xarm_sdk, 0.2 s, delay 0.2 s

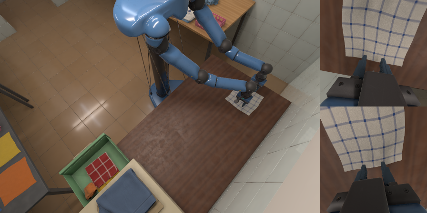R 660 -21 53, 7 2 -100, 98 -17 6, 43. L 689 151 54, 5 -6 -100, -98 18 -6, 40. Base. Camera 551 -777 1232, -30 30 -90, 82 57 -8
right.set_servo_cartesian([660.2, -20.7, 53.0, 176.5, -2.0, 80.1])
right.set_gripper_position(385)
left.set_servo_cartesian([689.2, 150.9, 53.9, -176.4, -2.7, -100.5])
left.set_gripper_position(364)
base.move(0.0, 0.0, 0.0)

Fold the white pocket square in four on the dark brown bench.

right.set_servo_cartesian([659.2, -19.2, 19.8, 179.8, -2.1, 79.4])
left.set_servo_cartesian([688.4, 152.2, 20.7, -179.7, -2.2, -100.8])
